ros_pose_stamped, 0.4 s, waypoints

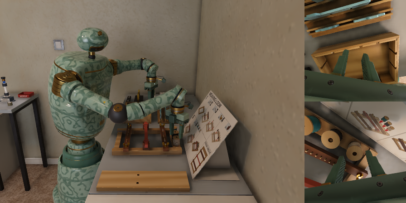R 638 -120 83, 0 0 -100, 89 -46 0, 46. L 396 262 127, 0 0 -100, -19 -98 0, 30. Base. Camera 797 -1134 602, -26 91 -32, 96 27 1
right_pose: {position: {x: 0.6379, y: -0.1198, z: 0.0831}, orientation: {x: 0.856, y: 0.517, z: 0.002, w: 0.000}}
right_gripper: {position: 0.0463}
left_pose: {position: {x: 0.3965, y: 0.2620, z: 0.1273}, orientation: {x: -0.996, y: 0.093, z: 0.002, w: 0.000}}
left_gripper: {position: 0.0302}
base: {forward: 0.0000, left: 0.0000, turn_left: 0.000}

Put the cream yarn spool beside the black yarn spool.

right_pose: {position: {x: 0.6020, y: -0.2132, z: 0.1131}, orientation: {x: 0.885, y: 0.466, z: -0.001, w: -0.001}}
left_pose: {position: {x: 0.3957, y: 0.2619, z: 0.1268}, orientation: {x: -0.996, y: 0.093, z: 0.002, w: 0.000}}
base: {forward: -0.0001, left: 0.0001, turn_left: 0.000}
